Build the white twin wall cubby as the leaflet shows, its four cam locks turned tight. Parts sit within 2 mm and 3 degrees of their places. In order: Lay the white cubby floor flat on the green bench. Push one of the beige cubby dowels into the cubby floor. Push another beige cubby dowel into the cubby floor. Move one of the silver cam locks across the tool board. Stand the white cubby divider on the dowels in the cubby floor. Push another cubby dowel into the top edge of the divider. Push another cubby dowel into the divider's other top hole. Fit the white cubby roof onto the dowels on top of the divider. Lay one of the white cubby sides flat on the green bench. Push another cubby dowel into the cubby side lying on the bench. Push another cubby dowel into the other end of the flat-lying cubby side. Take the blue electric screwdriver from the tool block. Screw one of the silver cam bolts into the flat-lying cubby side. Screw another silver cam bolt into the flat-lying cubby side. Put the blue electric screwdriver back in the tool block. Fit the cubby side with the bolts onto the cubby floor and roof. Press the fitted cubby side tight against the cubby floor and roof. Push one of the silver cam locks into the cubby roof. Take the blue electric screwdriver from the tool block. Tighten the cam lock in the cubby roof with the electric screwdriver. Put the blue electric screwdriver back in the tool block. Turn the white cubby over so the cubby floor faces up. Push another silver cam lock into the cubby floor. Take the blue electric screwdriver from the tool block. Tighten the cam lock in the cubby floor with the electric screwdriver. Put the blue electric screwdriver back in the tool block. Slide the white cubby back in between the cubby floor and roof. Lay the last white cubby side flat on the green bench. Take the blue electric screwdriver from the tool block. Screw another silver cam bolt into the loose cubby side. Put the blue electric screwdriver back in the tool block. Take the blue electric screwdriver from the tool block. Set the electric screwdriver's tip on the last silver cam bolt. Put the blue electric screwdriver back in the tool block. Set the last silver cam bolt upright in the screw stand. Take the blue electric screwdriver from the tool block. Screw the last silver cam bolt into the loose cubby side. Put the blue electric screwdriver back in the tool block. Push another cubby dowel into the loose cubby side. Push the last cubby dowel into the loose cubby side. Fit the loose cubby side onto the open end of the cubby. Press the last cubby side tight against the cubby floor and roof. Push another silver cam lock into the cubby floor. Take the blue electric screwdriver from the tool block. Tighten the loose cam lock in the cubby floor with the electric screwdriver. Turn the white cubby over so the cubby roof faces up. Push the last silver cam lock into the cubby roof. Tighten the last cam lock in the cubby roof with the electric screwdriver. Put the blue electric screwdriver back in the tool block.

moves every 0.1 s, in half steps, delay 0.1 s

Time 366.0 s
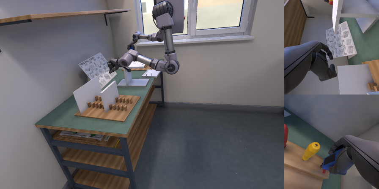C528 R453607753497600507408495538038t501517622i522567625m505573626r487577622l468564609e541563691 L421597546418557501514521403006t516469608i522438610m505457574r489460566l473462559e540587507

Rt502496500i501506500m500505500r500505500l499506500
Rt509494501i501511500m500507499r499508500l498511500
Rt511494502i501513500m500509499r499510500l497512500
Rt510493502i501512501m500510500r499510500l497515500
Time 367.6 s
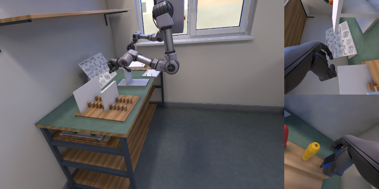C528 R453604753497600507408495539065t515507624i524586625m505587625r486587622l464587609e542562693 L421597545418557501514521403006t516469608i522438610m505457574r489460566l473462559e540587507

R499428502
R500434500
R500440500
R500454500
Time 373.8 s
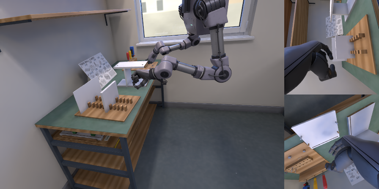C528 R509613653456527586466583456035t515522624i523572625m505571625r487572622l467572610e614570627 L474597464421557479539521411006t516469608i522438610m505457574r489460566l473462559e599587458

R540522488524474488500
R541522491525476491500
R541522489525476491500
R541520489526474489500
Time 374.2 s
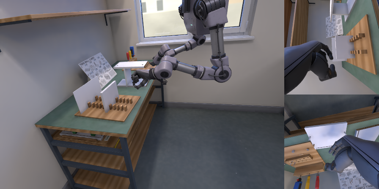C528 R517617650442516580480592468035t515522624i523572625m505571625r487572622l467572610e624568621 L474597463421557479539521411006t516469608i522438610m505457574r489460566l473462559e599587458

R541520491524474488500
R541520491524476490500
R541522491524476490500
R538524492524476490500
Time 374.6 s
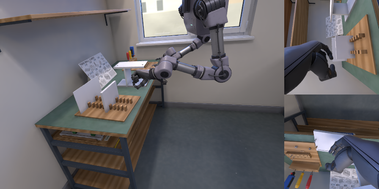C528 R526621648429507570492598483035t515522624i523572625m505571625r487572622l467572610e633564618 L474597463421557479539521411006t516469608i522438610m505457574r489460566l473462559e599587458

R537528494524478490500
R535530493521480491500
R532536491519480491500
R529544493516482492500
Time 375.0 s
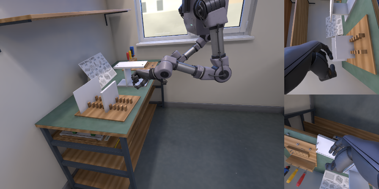C528 R533628646419501559501600498035t515522624i523572625m505571625r487572622l467572610e637561617 L474597463421557479539521411006t516469608i522438610m505457574r489460566l473462559e599587458

R521560496513486495500
R514572497510490498500
R507580499505494498500
R503578499
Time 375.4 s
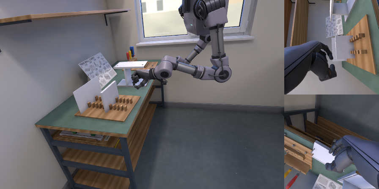C528 R536642645415499553503600506035t515522624i523572625m505571625r487572622l467572610e633566614 L474597463421557479539521411006t516469608i522438610m505457574r489460566l473462559e599588458

R500558500
R500534500
hold
R500504500
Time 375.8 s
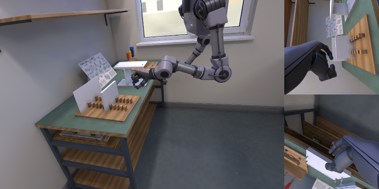C528 R536651645415499552503600507035t515522624i523572625m505571625r487572622l467572610e629570612 L474597463421557479539521411006t516469608i522438610m505457574r489460566l473462559e599587458

hold
hold
hold
R488500508
R476500516
